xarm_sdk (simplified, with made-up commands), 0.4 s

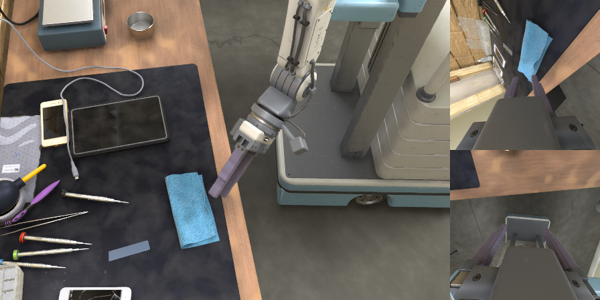R 537 60 945, 0 0 -100, 0 -100 0, 80. L 556 624 814, 52 60 -61, -44 -42 -79, 28. Camera 562 1022 1569, -2 -54 -84, -100 -1 2
right.set_servo_cartesian([537.3, 60.2, 944.6, 180.0, 0.0, 0.0])
right.set_gripper_position(850)
left.set_servo_cartesian([556.4, 624.2, 813.6, -127.5, 3.0, -42.7])
left.set_gripper_position(299)

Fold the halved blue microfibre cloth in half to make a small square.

right.set_servo_cartesian([537.2, 60.1, 944.6, 180.0, 0.0, 0.0])
left.set_servo_cartesian([563.3, 636.9, 824.4, -138.6, -4.6, -28.0])
